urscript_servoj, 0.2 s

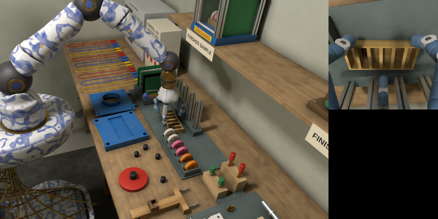R joints -10 46 -28 89 28 48 -82, 590 -79 45, 6 0 -100, 59 80 4, 92, tips 0 -54 146, 47 27 146, -47 27 146. Torso joints 471. Base. Camera 168 -888 737, 36 72 -59, 91 -40 7
servoj([-0.1749, 0.8103, -0.4868, 1.5543, 0.4917, 0.8370, -1.4307])
rq_move(89)
set_thumb([0.000, -0.054, 0.146])
set_index([0.047, 0.027, 0.146])
set_middle([-0.047, 0.027, 0.146])
set_torso([0.471])
set_base([0.000, 0.000, 0.0000])

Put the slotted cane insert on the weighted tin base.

servoj([-0.1702, 0.8145, -0.4862, 1.5509, 0.4900, 0.8299, -1.4347])
rq_move(88)
set_base([0.000, 0.000, -0.0001])
